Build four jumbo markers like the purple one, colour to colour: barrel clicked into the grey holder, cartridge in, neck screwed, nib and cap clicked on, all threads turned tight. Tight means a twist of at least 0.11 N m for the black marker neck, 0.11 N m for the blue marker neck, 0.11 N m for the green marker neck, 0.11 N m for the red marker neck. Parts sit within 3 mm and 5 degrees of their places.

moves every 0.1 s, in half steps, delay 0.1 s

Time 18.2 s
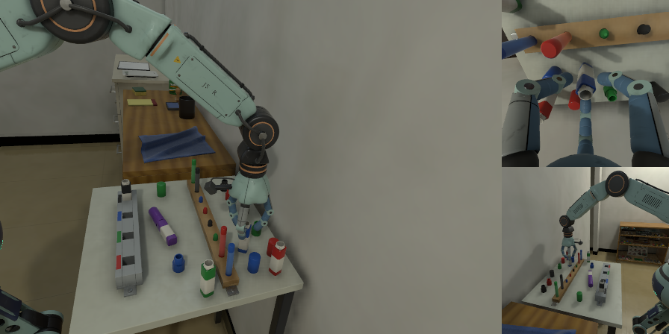C527 R509611387500600500525500597041t500472646i524514647m475515647e436503375

hold
Rt500504500i496498500m504497500
hold
Rt500505500i496497500m504497500
Rt500504500i496497500m505497500
Rt500504500i496497500
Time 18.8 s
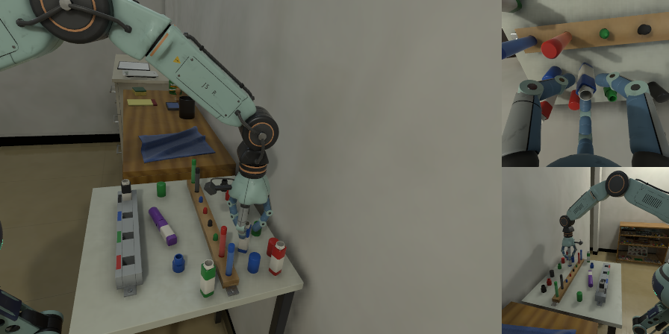C527 R508611387500600500525500597033t500476646i521512647m479512647e436503374

Rt500504500i496498500m505497500
Rt500504500i499500500m501500500
Rt500504500
Rt500505500
Rt500504498i492496496m508495496
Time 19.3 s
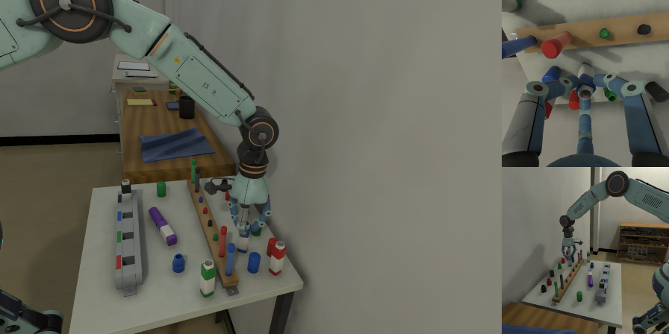C527 R508611387500600500525500597025t500481647i519510647m481511647e436503374

Rt500512494i480488489m521488489
Rt500520488i470483480m531482479
Rt500522486i469483478m532482477
R500496500
R500488500500498500500t500521487i469485479m531484478
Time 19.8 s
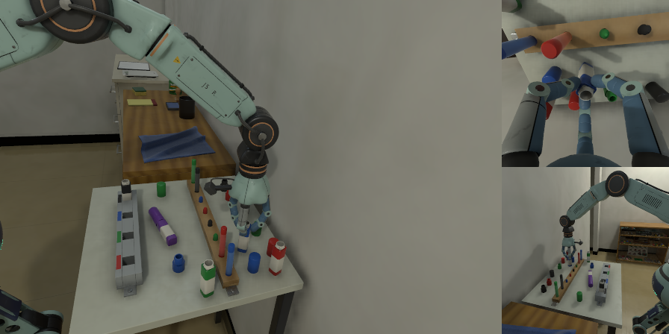C527 R508611387500600500525500597019t500484645i517508646m483509646e436503374

R499478501500496500500
R490462502500492500500
R477444503500488500500
R453432508500484500500
R422438512500480500500
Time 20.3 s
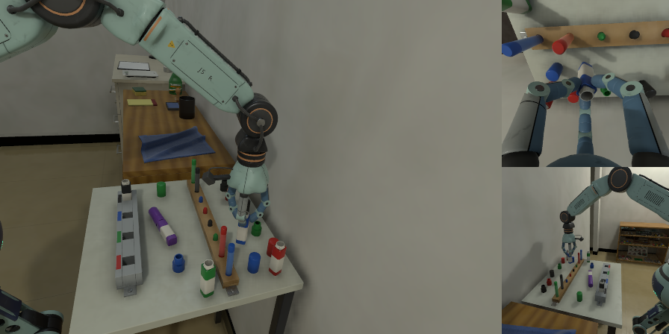C527 R506603387500600500519500598019t500485645i517508646m483509646e432496374

R401456516500478500500
R390472519499476501500
R389486518500476503500
R386496518500476503500
R387504517499478501500
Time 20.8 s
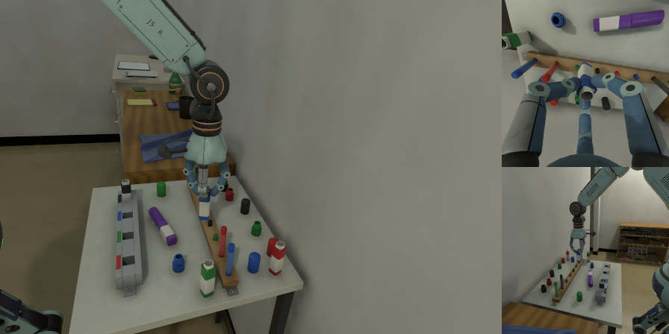C527 R480592392501600500498500600019t500485645i517508646m483509646e413475375

R389508518499478501500t500520489i468485479m532484478
R387510519501476501500
R389512518501478501500
R397518515500480503500
R411522515500482503500
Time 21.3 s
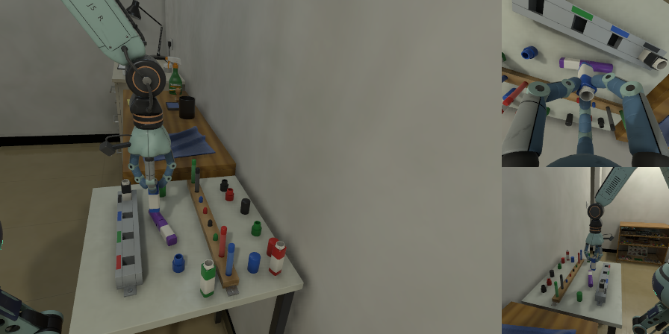C527 R448594397501600500476500597019t500485645i517508646m483509646e397464376

R437524511500484503500
R462524505500490503500i468486478
R483518503500496500500
R494508503500498500500
R499502501
